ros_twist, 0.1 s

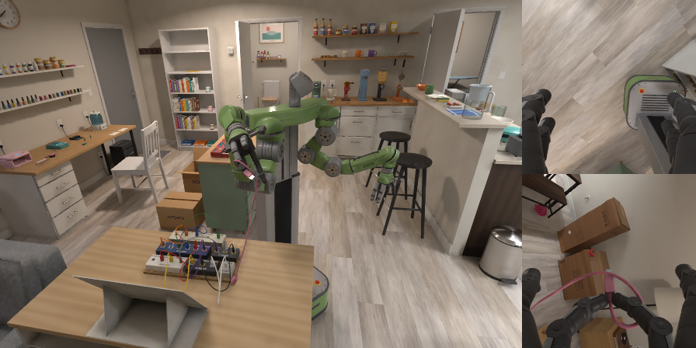R 499 -587 1442, 88 -31 -36, 18 -49 85, 126, tips 18 -83 142, 18 82 143, -18 10 145, -18 -8 143. L 363 384 941, 0 0 -100, 0 -100 0, 126, tips 18 74 147, 18 -74 147, -18 -74 147, -18 74 147. Base. Camera 1138 -990 1775, -74 51 -43, 58 81 -4

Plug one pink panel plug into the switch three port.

right_twist: {linear: {x: 0.002, y: 0.025, z: 0.201}, angular: {x: 0.98, y: -0.49, z: 0.14}}
right_gripper: {position: 0.126}
right_thumb: {thumb_x: 0.000, thumb_y: 0.000, thumb_z: 0.000}
right_index: {index_x: 0.000, index_y: 0.000, index_z: 0.000}
right_middle: {middle_x: 0.000, middle_y: 0.000, middle_z: 0.000}
right_ring: {ring_x: 0.000, ring_y: 0.000, ring_z: 0.000}
left_twist: {linear: {x: 0.000, y: 0.000, z: 0.000}, angular: {x: 0.00, y: 0.00, z: 0.00}}
left_gripper: {position: 0.126}
left_thumb: {thumb_x: 0.000, thumb_y: 0.000, thumb_z: 0.000}
left_index: {index_x: 0.000, index_y: 0.000, index_z: 0.000}
left_middle: {middle_x: 0.000, middle_y: 0.000, middle_z: 0.000}
left_ring: {ring_x: 0.000, ring_y: 0.000, ring_z: 0.000}
cmd_vel: {linear: {x: 0.000, y: 0.000}, angular: {z: 0.00}}
